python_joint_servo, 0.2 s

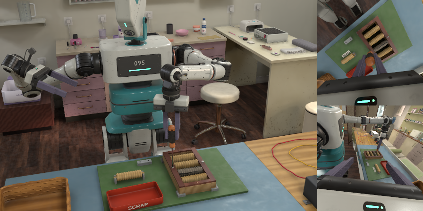R joints -39 57 79 121 -37 93 -50, 265 -317 353, 32 86 -40, 94 -32 7, 128. L joints 93 16 -79 78 90 -103 37, 505 59 207, 0 1 -100, 43 91 0, 30. Torso joints 377. Base. Camera 1748 -248 927, -89 18 -42, 21 98 -3
right.servo_j([-0.679, 0.993, 1.378, 2.119, -0.646, 1.616, -0.864])
right.gripper.move(0.128)
left.servo_j([1.619, 0.281, -1.370, 1.365, 1.572, -1.796, 0.650])
left.gripper.move(0.030)
torso.move(0.377)
base.move(0.000, 0.000, 0.000)

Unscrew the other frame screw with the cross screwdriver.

right.servo_j([-0.679, 0.996, 1.377, 2.117, -0.646, 1.615, -0.865])
left.servo_j([1.602, 0.286, -1.357, 1.372, 1.557, -1.792, 1.111])
left.gripper.move(0.000)
